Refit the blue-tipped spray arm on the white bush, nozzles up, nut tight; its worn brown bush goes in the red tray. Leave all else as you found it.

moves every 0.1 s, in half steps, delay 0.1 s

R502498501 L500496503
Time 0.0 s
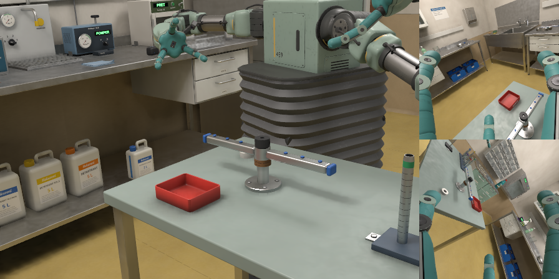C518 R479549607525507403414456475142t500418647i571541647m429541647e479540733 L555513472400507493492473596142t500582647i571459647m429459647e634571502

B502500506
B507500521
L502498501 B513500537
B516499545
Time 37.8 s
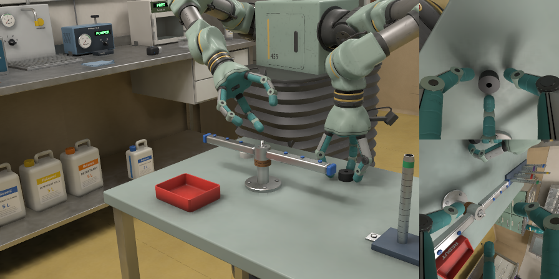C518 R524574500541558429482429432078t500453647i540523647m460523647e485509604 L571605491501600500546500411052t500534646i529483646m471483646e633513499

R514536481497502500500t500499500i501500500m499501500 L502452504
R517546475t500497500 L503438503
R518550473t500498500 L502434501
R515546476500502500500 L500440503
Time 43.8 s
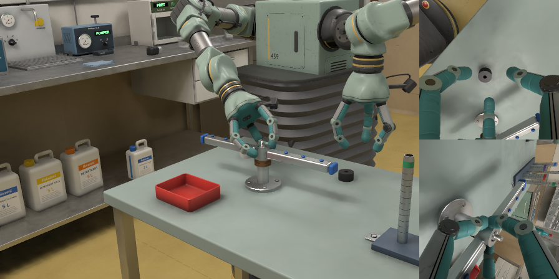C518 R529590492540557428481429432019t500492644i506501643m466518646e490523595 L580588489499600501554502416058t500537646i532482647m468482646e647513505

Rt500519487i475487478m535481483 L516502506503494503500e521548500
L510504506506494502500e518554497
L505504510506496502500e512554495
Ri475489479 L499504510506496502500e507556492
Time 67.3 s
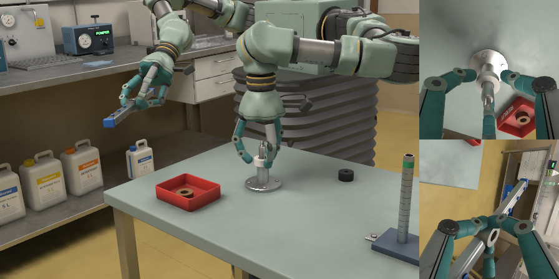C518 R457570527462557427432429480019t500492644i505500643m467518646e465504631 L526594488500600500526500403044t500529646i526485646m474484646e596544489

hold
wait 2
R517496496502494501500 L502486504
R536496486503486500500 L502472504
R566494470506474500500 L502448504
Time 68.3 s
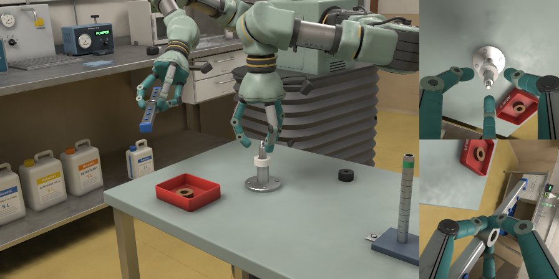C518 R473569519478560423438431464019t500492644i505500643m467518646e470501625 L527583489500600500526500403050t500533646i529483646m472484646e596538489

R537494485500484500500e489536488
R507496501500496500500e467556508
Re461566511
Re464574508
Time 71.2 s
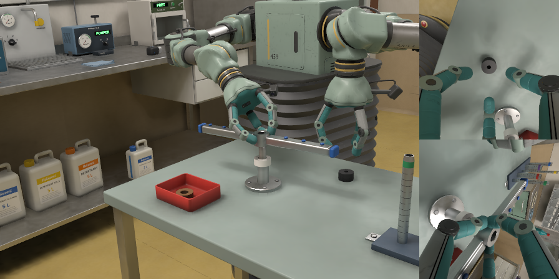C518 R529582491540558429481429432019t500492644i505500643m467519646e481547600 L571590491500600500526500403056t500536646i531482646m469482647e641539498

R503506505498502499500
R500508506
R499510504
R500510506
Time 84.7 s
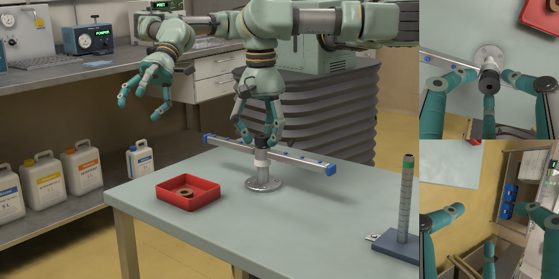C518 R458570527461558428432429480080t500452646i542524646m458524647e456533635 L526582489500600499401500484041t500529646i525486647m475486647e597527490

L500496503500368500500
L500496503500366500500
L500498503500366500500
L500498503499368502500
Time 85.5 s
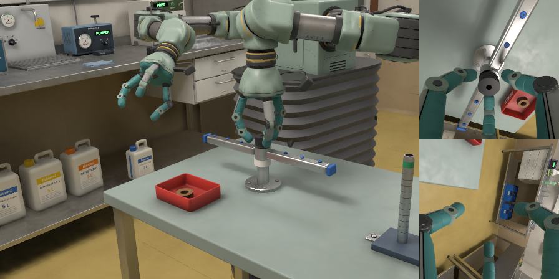C518 R458570527461558428432429480080t500452646i542524646m458524647e456533635 L526582489500600500526500403041t500529646i525486647m475486647e596534489

L500496503500368500500
L500496503500366500500
L500498503500366500500t500496501i495502500m504503500
L500498503499368502500i495503500m505503500
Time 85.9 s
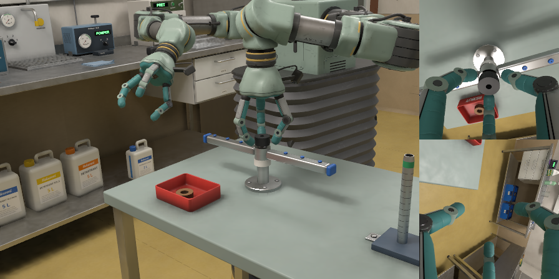C518 R458570527461558428432429480080t500452646i542524646m458524647e456533635 L526582489500600500589500455041t500529646i525486647m475486647e595538489

L500498503499376502500t500495500i495503500m505503500
L500496503500414500500t500494500i495503500m505503500
L502496504500458500500t500494500i495503500m505503500
Lt500494500i498500500m505503500
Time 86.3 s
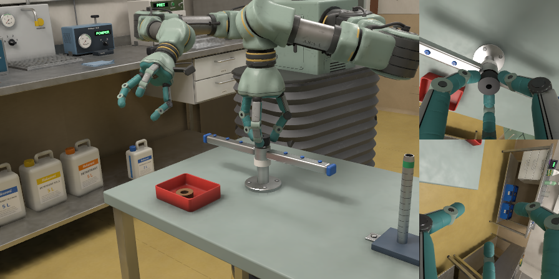C518 R458570527461558428432429480080t500452646i542524646m458524647e456533635 L526582489500600500598500521029t500523647i520489647m481489647e594542489

Lt500496498i493503497m506504497
Lt500491495i486507493m513508493
L500498503t500487493i481511489m518511489
L500498503500502500500i481510490
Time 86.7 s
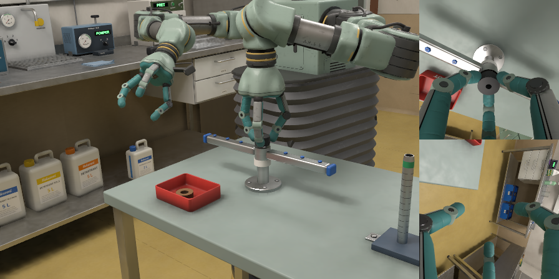C518 R458570527461558428432429480080t500452646i542524646m458524647e456533635 L526582489500600499597500523026t500521647i519490647m482489647e594542489

L500496503500512500500m517511490
L500496503500550500500t500487494i481509490
L500496503500594500500
L502496501500622500500i482511490m519510490
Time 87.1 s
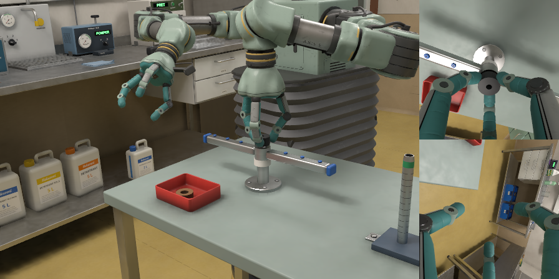C518 R458570527461558428432429480080t500452646i542524646m458524647e456533635 L526582489500600500600500505025t500520646i518489647m481490647e594542489

L502496501500632500500t500486494
L502496501498634499500t500486493m520510489
L500496503498634499500i481512489
L500496503500634500500
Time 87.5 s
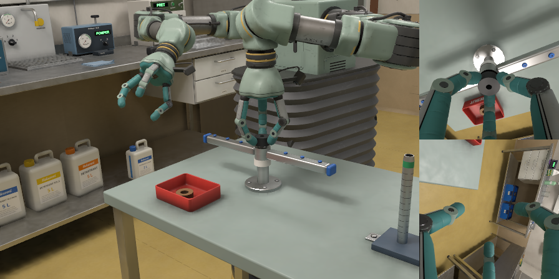C518 R458570527461558428432429480080t500452646i542524646m458524647e456533635 L526582489500600500571500430025t500520646i518489647m482490647e595537489

L500496503500634500500
L500496503500634500500
L502496504498634499500
L502496504498634499500
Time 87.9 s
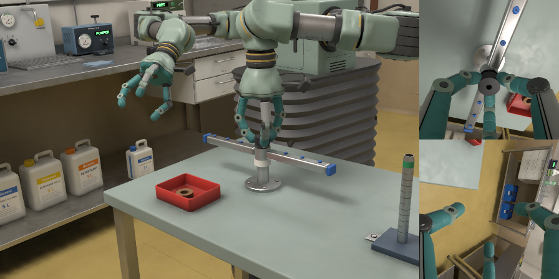C518 R458570527461558428432429480080t500452646i542524646m458524647e456533635 L526582489500600500495500400025t500520646i518489647m482490647e596533489

L502496504500634500500m521509489
L502496501500634500500
L502496501500632500500
L500496503498632499500
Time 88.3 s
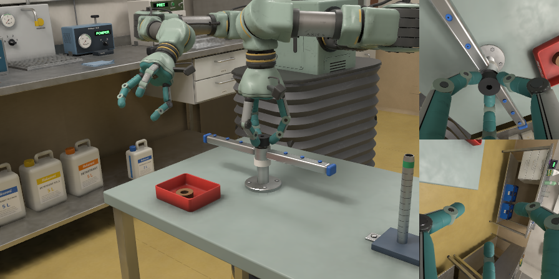C518 R458570527461558428432429480080t500452646i542524646m458524647e456533635 L526582489500600500422500437025t500521646i518490646m482490647e597530490

L500496503500634500500
L500496503500634500500
L503496503500634500500
L503496503498634499500
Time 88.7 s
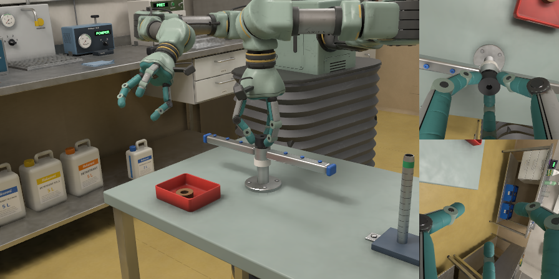C518 R458570527461558428432429480080t500452646i542524646m458524647e456533635 L526583489500600500401500516025t500521646i518490646m482490647e597526490

L503496503498634499500
L500496503500634500500
L500496503500634500500
L500496503500634500500
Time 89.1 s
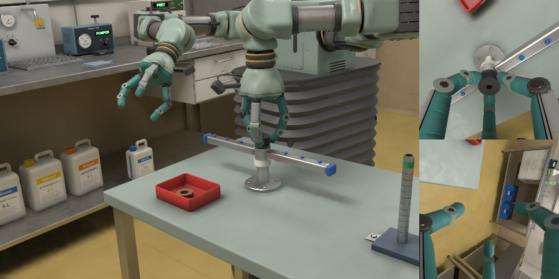C518 R458570527461558428432429480080t500452646i542524646m458524647e456533635 L526583489500600500446500584025t500521646i518490646m482490647e597523490

L502496504500634500500
L503496503500634500500
L503496503500626500500t500489495i486509492m516507492
L502496501500586500500t500496499i495503498m506502498
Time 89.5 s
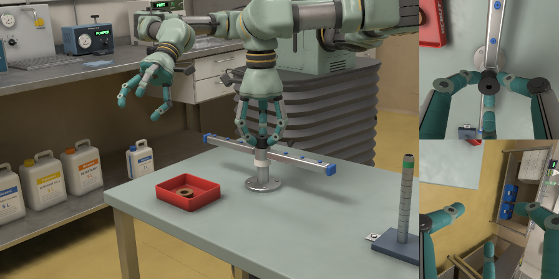C518 R458570527461558428432429480080t500452646i542524646m458524647e456533635 L526583489500600500527500596025t500521646i518490647m482490647e597521491

L500496503500530500500t500501500i500499500m499500500
L500496503500458500500t500502500i501499500m498499500
L500496503500404500500t500503500i502499500m497499500
L502498501500372500500t500504500i503498500m497499500
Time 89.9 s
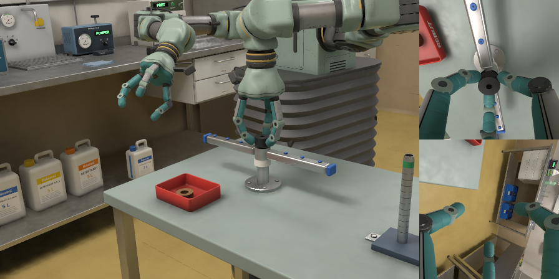C518 R458570527461558428432429480080t500452646i542524646m458524647e456533635 L526582489500600500536500593030t500523646i520489647m480488647e597520491

L502498501500362500500t500506500i505496500m495497500
L502496504500360500500t500504500i504497500
L502496504500360500500
L502496504499360502500
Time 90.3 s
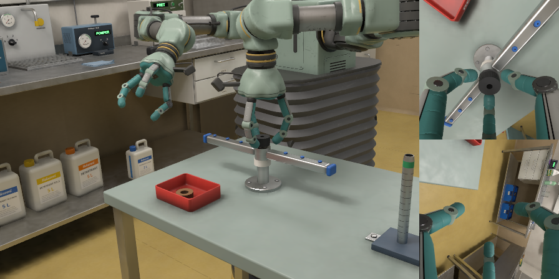C518 R458570527461558428432429480080t500452646i542524646m458524647e456533635 L526582489500600500453500588041t500529647i525486647m476486647e597523491

L500498503500360500500
L500496503500360500500
L500498503500360500500
L500496503499358502500
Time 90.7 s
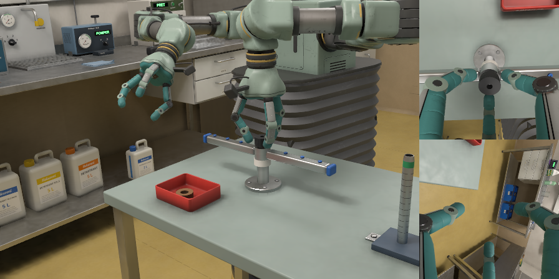C518 R458570527461558428432429480080t500452646i542524646m458524647e456533635 L526582489500600500402500520042t500529647i525486647m475485647e597526490

L500498503500358500500
L500496503500360500500
L500498503500360500500
L502496504500360500500
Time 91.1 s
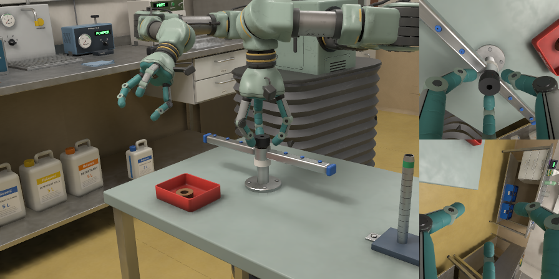C518 R458570527461558428432429480080t500452646i542524646m458524647e456533635 L526582489500600500423500437042t500529647i525486647m475485647e597529490

L502496504500360500500
L500496503500360500500
L500498503500360500500
L500498503500360500500
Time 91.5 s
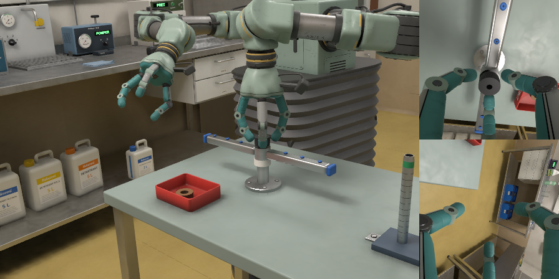C518 R458570527461558428432429480080t500452646i542524646m458524647e456533635 L526582489500600500500500400042t500529647i525486647m475485647e596533489

L500498503500360500500
L500496503499360502500
L500496503499360502500
L502496504500360500500
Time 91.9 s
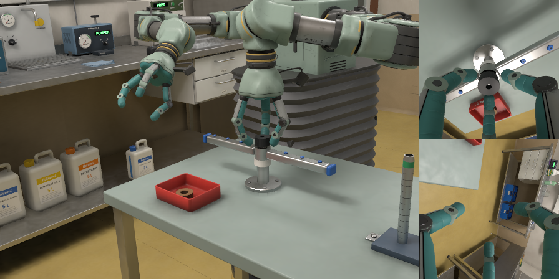C518 R458570527461558428432429480080t500452646i542524646m458524647e456533635 L526582489500600500577500437042t500529647i525486647m475485647e595537489

L502498504500360500500t500496500i495503500m504503500
L500498503500360500500t500495500m505503500
L500498503500368500500t500495500i495503500m505503500
L500496503500410500500t500495500i495503499m505503499
